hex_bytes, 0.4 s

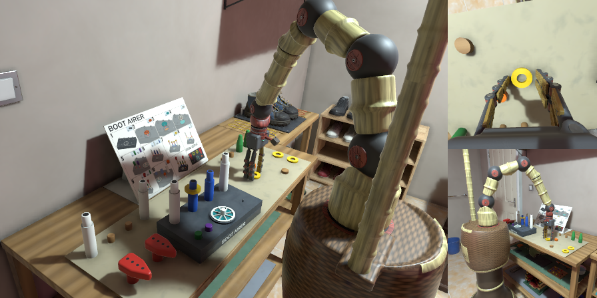R 169 709 1202, 0 100 -1, -62 -1 -78, 64. Camera 741, 3 45 89, 100 -6 0

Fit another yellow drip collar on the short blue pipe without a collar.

80F7F680A800800800B21
